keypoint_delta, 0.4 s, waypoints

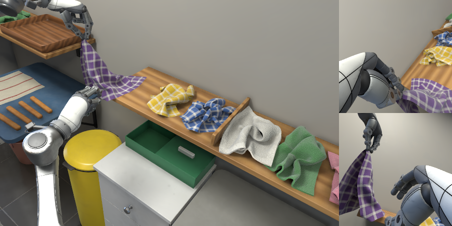R -221 517 729, 32 42 85, 38 -88 29, 45, tips 14 20 134, 25 81 135, 7 81 135, -11 43 71. L -272 353 890, 24 97 11, -87 26 -41, 0, tips 18 -47 133, 26 -57 135, 6 -55 134, -11 -46 61. Base. Camera 1637, 4 60 80, 100 -7 0

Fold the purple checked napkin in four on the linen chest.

R500500500498504499502496501t500500500m500500500r500501499 L490493486509499504509497503t501483493i497509496m499507497r500501500 B500500500
